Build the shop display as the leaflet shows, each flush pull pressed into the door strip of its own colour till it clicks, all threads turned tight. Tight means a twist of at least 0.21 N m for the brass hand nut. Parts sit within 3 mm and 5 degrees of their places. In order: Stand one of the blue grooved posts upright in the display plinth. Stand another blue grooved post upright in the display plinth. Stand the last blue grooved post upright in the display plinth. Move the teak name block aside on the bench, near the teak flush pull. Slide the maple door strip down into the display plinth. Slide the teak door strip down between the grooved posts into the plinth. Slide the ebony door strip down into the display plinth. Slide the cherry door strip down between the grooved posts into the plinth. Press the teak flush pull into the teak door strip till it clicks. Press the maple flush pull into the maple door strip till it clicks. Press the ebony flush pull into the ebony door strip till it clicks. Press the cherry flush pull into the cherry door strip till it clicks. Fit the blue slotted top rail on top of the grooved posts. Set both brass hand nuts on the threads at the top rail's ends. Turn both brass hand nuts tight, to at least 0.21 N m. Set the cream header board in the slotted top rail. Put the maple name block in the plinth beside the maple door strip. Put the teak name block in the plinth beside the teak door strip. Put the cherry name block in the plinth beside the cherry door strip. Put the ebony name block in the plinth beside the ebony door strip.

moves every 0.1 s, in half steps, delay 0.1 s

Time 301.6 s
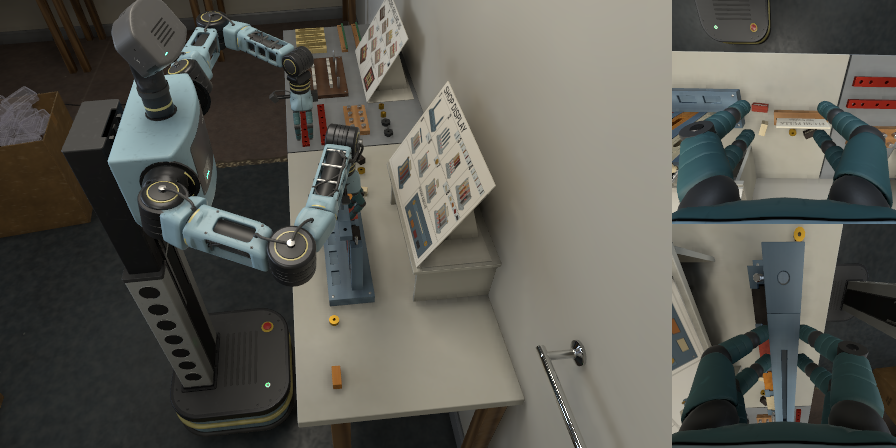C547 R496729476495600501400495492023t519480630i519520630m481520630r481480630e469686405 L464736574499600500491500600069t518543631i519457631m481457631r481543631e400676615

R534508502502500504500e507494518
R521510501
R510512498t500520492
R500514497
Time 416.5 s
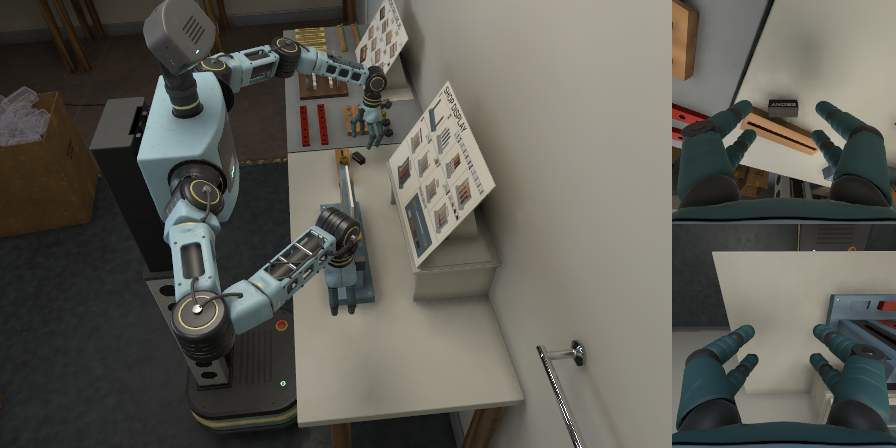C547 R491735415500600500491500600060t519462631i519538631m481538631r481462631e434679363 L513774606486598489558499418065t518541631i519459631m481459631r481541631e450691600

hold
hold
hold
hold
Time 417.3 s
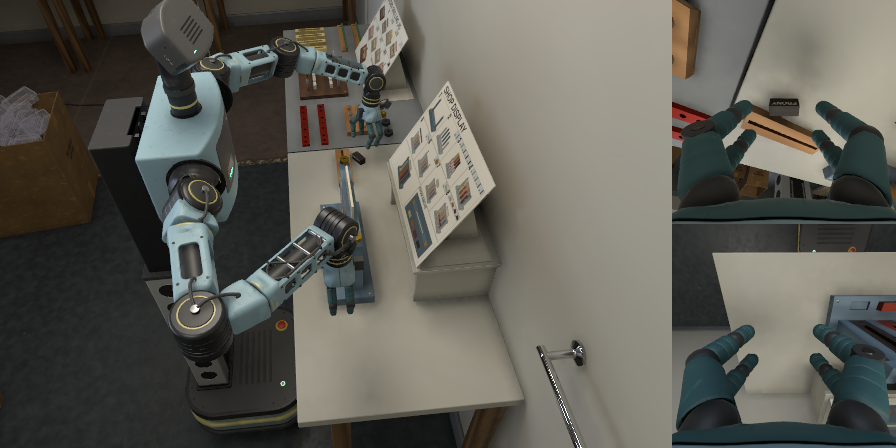C547 R491735415500600500491500600060t519462631i519538631m481538631r481462631e435679363 L513774606486598489558499418065t518541631i519459631m481459631r481541631e450692600

L493546496
L493556496
L490560496503500500500
L491556495
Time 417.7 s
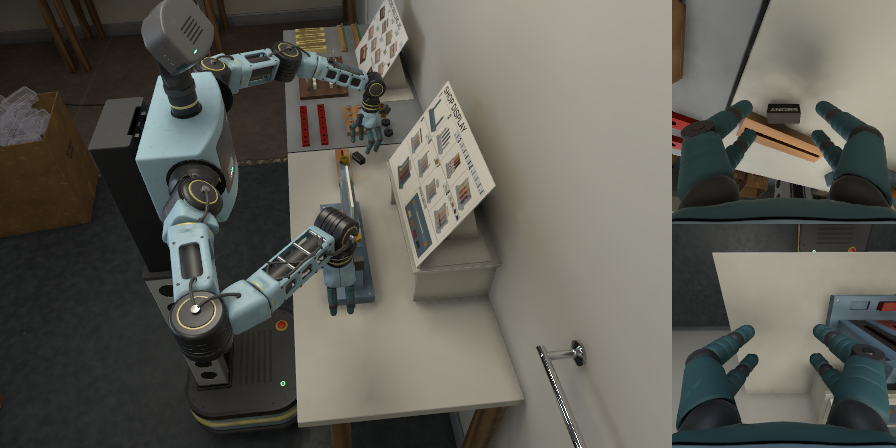C547 R491735415500600500491500600060t519462631i519538631m481538631r481462631e435679363 L512783606485598489558500418065t518541631i519459631m481459631r481541631e452696597

L491544495
L493532496
L494518497
hold
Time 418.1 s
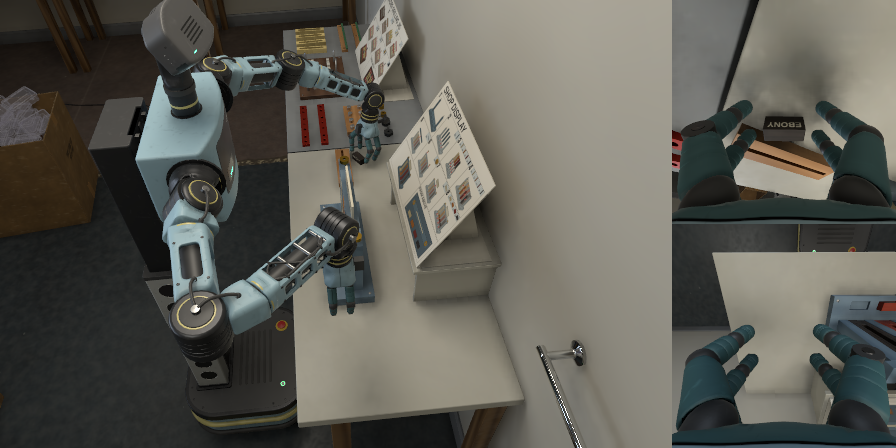C547 R491735415500600500491500600060t519462631i519538631m481538631r481462631e435679363 L511790605485598490558500418065t518541631i519459631m481459631r481541631e453700594

hold
Lt500494500i500506500m500505500r500495500
Lt500490500i500510500
Lt500495500i500505500m500505500r500495500
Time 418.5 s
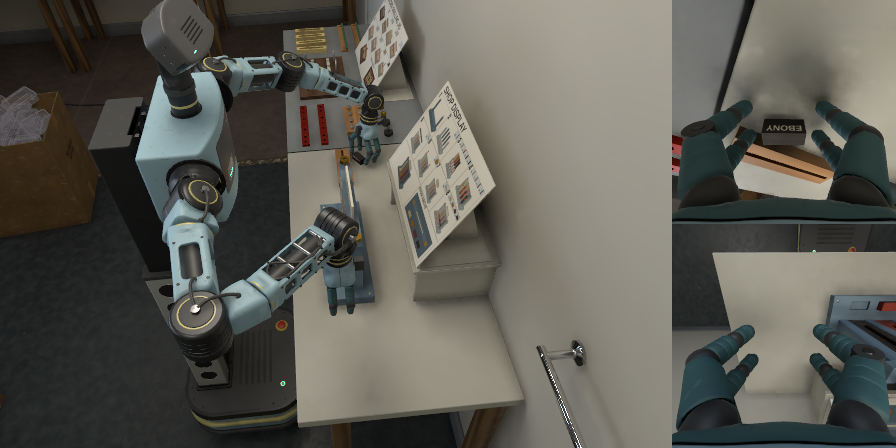C547 R491735415500600500491500600060t519462631i519538631m481538631r481462631e435679363 L511790605486598490558500418061t518538631i519461631m481461631r481539631e453700594

Lt500495500i500505500m500505500r500495500
Lt500497500i500504500m500505500r500495500
Lm500505500r500495500
Lt500496499i500505499m500505499r500495499
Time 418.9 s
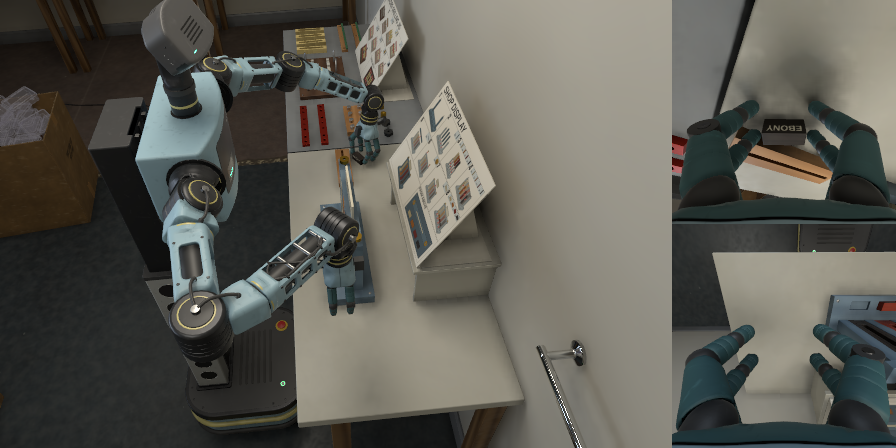C547 R491735415500600500491500600060t519462631i519538631m481538631r481462631e435679363 L511790605486598490558500418048t518532631i519468631m481466631r481534631e453700594

Lt500489497i500516496m500515497r500485497
Lt501500500i500500499m500502500r500498500
Lt500503501i500497501
Lr500499501
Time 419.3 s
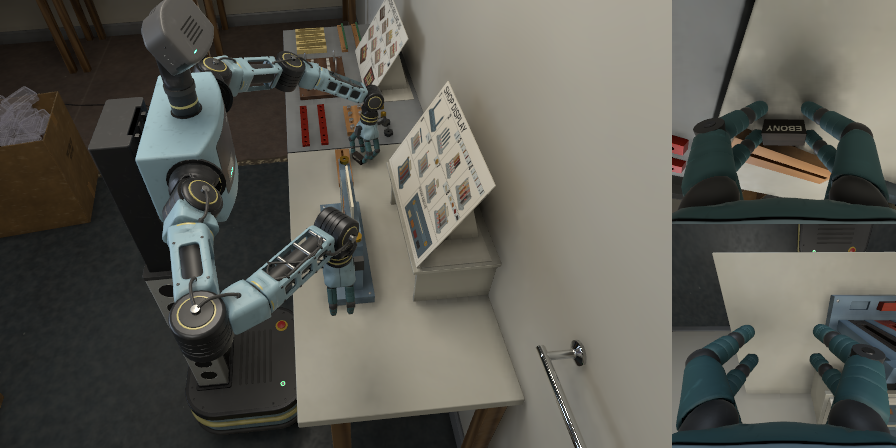C547 R491735415500600500491500600060t519462631i519538631m481538631r481462631e435679363 L511790605486598490558500418038t519528631i519474630m481468631r481532631e453700594

hold
Lm500502500r500497500
Lm500503500r500497500
L497496500
L500478503r500497500
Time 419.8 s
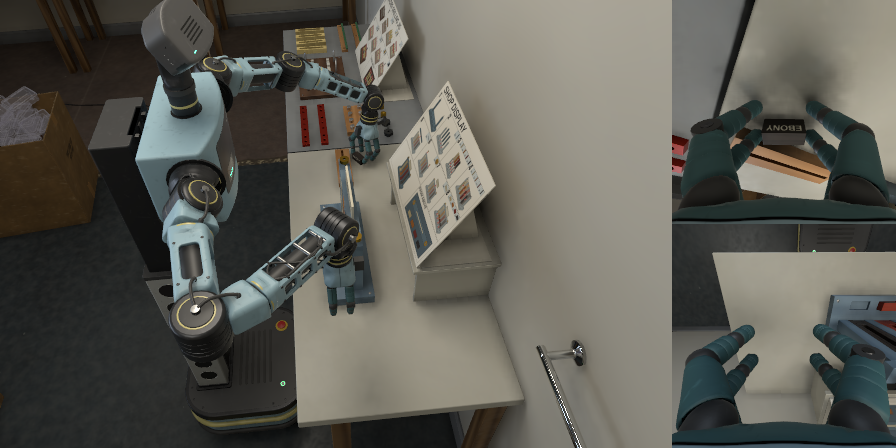C547 R491735415500600500491500600060t519462631i519538631m481538631r481462631e435679363 L511790605486598490558500418044t518530631i519470631m481468631r481532631e453700594

L504456504m500503500
L506436503499502499500r500496500
L501430499496506499500m500504500
L490430479491526495500
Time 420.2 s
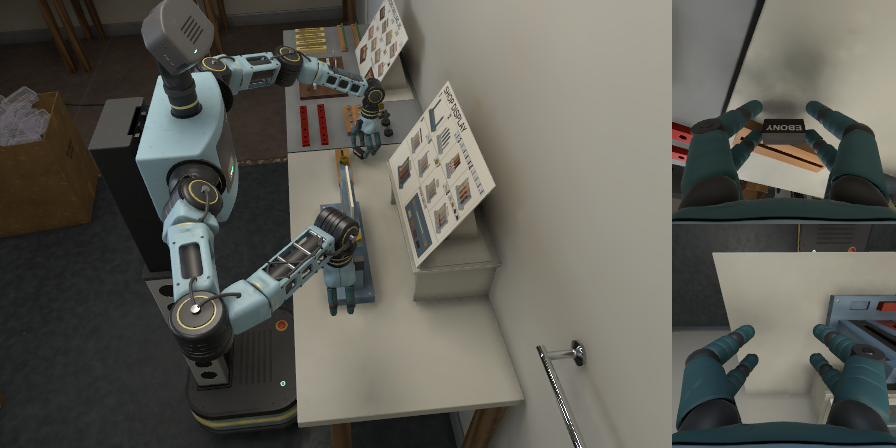C547 R491735415500600500491500600060t519462631i519538631m481538631r481462631e435679363 L512781605486599490557500418045t518530631i519470631m481468631r481531632e451695598

L475436457484548490500e458460543
L456444427477576484500r500496499
L439454405473594477500m500505499
L424462388470608471500r500495499
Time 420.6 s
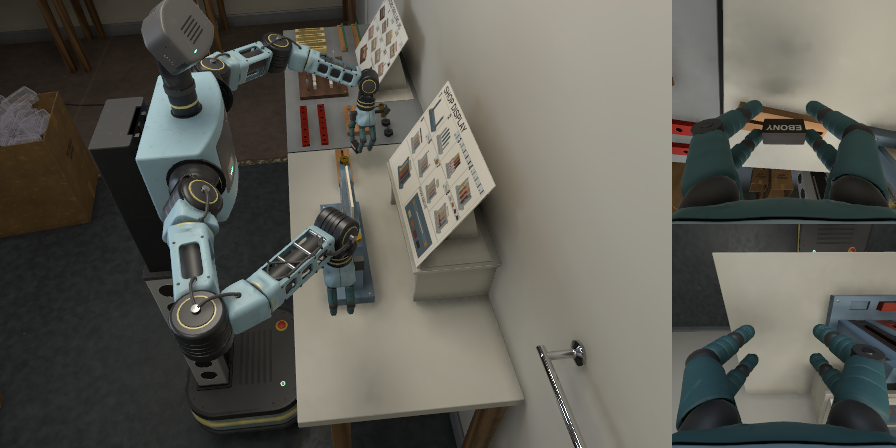C547 R491735415500600500491500600060t519462631i519538631m481538631r481462631e435679363 L507771595490598485521487403045t518531631i519470631m481468632r481531632e441689607

L414468382470612468500
L410472377472614465500r500495499
L405476376475614465500m500505499
L405476376479614464500
